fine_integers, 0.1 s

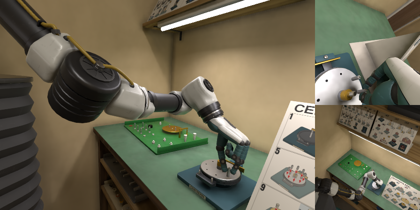R 315 -662 76, -20 0 -98, 0 -100 0, 0, tips 15 36 125, 16 57 127, 7 44 64, -10 42 58, -22 41 52. Base. Camera -162 -671 323, 88 43 -19, 44 -90 4
31498,-66235,7558,-31248,-64,3159,0,1503,3570,12515,1631,5704,12658,662,4402,6436,-977,4248,5756,-2173,4086,5230,0,0,0

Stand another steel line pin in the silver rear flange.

31495,-66257,7536,-31247,-64,3153,873,1503,2870,12415,1531,6504,12558,662,4302,6736,-977,4148,5956,-2174,3986,5430,0,-3,-1
